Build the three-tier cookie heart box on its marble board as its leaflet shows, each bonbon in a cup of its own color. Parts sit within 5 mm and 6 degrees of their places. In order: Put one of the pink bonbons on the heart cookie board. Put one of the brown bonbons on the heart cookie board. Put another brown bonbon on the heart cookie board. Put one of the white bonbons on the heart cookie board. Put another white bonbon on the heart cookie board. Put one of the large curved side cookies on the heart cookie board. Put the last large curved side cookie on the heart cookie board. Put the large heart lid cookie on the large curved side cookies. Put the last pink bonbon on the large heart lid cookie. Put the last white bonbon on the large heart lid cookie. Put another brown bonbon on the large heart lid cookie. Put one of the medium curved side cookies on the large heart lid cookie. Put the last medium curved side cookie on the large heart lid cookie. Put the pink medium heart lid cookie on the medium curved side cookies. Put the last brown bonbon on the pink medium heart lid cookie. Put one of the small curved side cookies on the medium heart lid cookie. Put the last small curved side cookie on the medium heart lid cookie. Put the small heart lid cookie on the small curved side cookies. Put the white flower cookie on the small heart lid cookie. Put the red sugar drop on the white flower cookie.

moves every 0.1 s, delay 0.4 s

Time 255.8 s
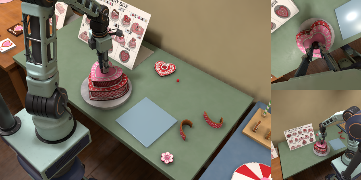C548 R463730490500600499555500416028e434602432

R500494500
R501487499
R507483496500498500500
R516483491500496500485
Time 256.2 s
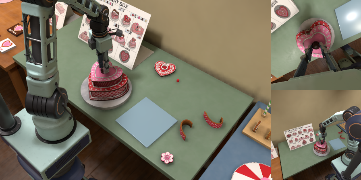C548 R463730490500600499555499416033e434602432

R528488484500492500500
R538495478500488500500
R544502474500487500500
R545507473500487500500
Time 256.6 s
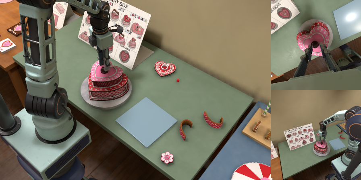C548 R465726490500600499556499417033e433601428

R545510472500486500500
R545511472500486499500
R544512471500486499500
R543514471500486499500
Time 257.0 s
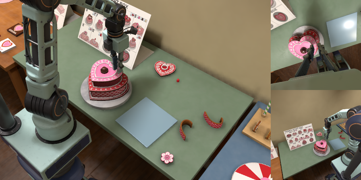C548 R482723479500600500569500428018e436600425

R542515470500486499500
R542516470500486499500
R541517469500486499500
R540517469499486499500
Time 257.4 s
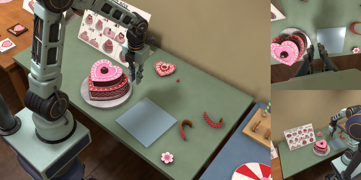C548 R502728467499600500583501444018e444602427

R539518470499486499500
R539520469500486499500
R538521468500487499500
R536521468500487499500e532519494
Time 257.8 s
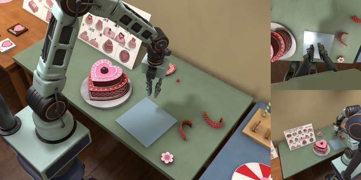C548 R518735455499600500592501460018e457607429

R532521471500488499500e529519493
R528521474500489499500e527518492
R519517483500493499500
R510512491500496499500
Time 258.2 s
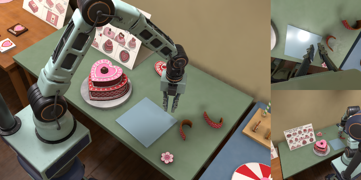C548 R535744441499600500598501480018e472614428

R503506497
R501502499
hold
hold
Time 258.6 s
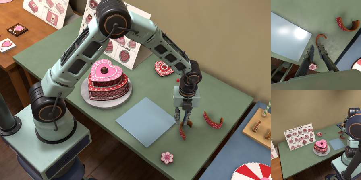C548 R547753430499600500600501496018e483621425

R500505500
R500511499
R500515499
R499516500
R500514500
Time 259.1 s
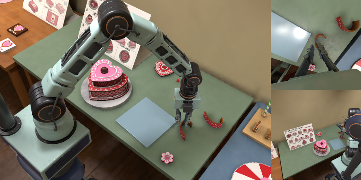C548 R547754429500600500600500497018e485622424

R500511500
R500506500
R500503500
hold
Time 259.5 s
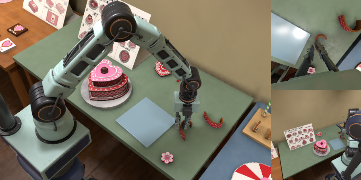C548 R547759429500600500600500497018e487625425

hold
R500500500499500500490
hold
hold
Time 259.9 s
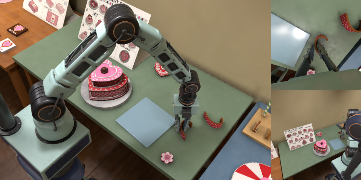C548 R547763429500600500600500497018e489627425

hold
hold
hold
R499494500
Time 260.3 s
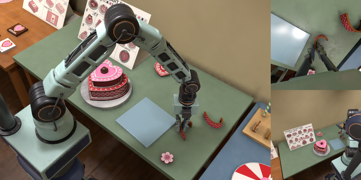C548 R547763429500600499600500497007e489627426

R498485502
R493474508501501500500
R486467515
R479465523500501500500
R473465529499502501500
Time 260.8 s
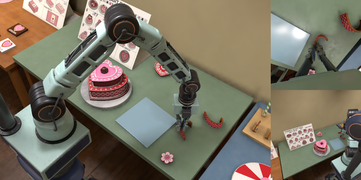C548 R547762429500600499600500497007e489626426

R469468532499503501500
R466472532500503500500
R464475532500502500500
R463476532500502501500
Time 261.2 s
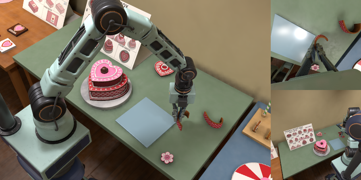C548 R542749435500600500600500496007e479618426

R462479532500503501500
R461481531500503501500
R460482531500503501500
R459483531500502501500
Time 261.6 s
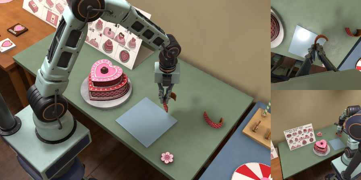C548 R527736449501600499600499492007e463609428

R457485531500502500500
R456487529500503501500
R455488528500503501500
R455490528500503501500
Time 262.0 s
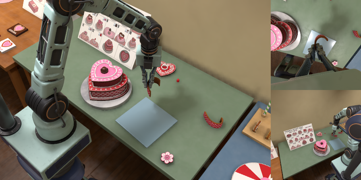C548 R512728462500600499599499488007e450604427

R454492527
R453494526500502500500
R452498525500503500500
R453503524501503501500
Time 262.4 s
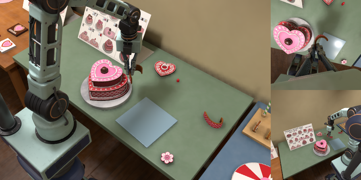C548 R494722475501600499599499484007e441601424

R459512520500502501500
R467518516500502501500
R480518510
R492514504
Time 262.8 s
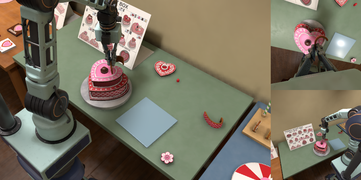C548 R470719488501600498598498480007e435600424

R498508500
hold
hold
hold
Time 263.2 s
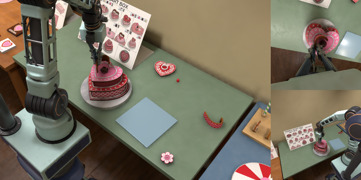C548 R456724495501600498597499477007e434601429

hold
hold
R500502500
R500503499501500499500
R500504499
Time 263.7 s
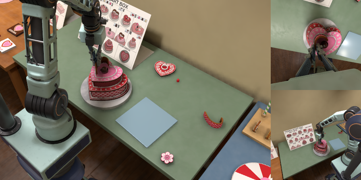C548 R455727495500600498597499477007e434602431

R500504500
R500505500
R500504500
R500502500
R500501500500500500510
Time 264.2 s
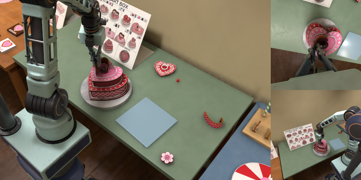C548 R455728495501600499597499477007e434602430

hold
hold
hold
hold
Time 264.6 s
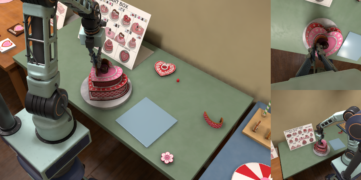C548 R455730495501600499597499477007e435602432

hold
R500494500
R500486500
R500475500
R501470499
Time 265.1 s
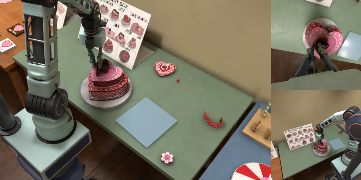C548 R455730495501600499597499477017e435602432

R508476496500504500500
R518488492499509500503
R530500486499515501500
R540508482500519500500
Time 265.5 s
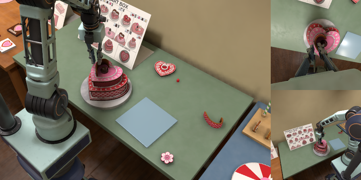C548 R455722495501600499597499477017e433601428

R545513479500521500500
R546515479500522500500
R546515479500522500500
R546515479500522499500
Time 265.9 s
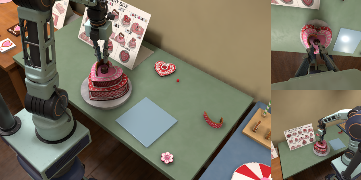C548 R465718490500600499592499461020e434600424

R547516479500523499500e516507514
R547516479500522499500e518508516
R545516479500522499500
R546516478500522499500
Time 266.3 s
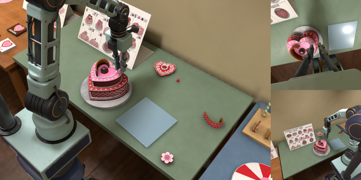C548 R485725481499600499574500433020e439601427

R546516479500522499500
R547516479500522499500
R546515479500522500500
R546515479500522500500
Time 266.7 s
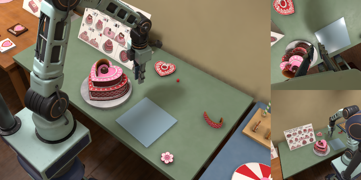C548 R505732471499600499548499412020e448605433

R546515479500522499500
R546515479500522499500
R546515479500522499500
R547515479500522499500
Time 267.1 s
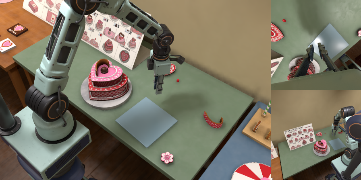C548 R526739462499600499515499401020e461612439

R547514478500522499500
R546513478501522499500
R547513478501523499500
R547512479500522499500
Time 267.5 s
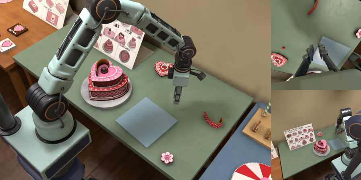C548 R543745454498600499486499401020e475622442

R543510481500520499500
R538507482500518499500
R528503487500514499500
R517501492500508499500
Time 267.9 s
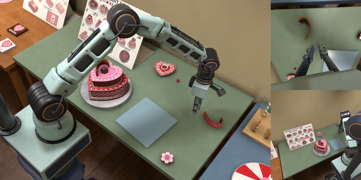C548 R566751443498600500450499414020e489635441

R508500497500504498500
hold
hold
hold
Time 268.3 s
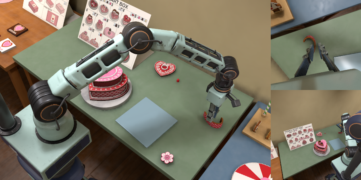C548 R581754436498600500431499428020e500648437

R500505500
R500511501
R499516501
R500516500
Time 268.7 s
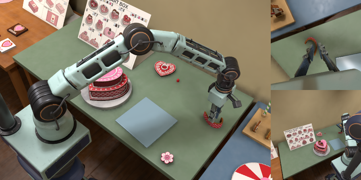C548 R582754436500600500429500430020e501649437

R500514500
R500511500
R500507501
R500503500
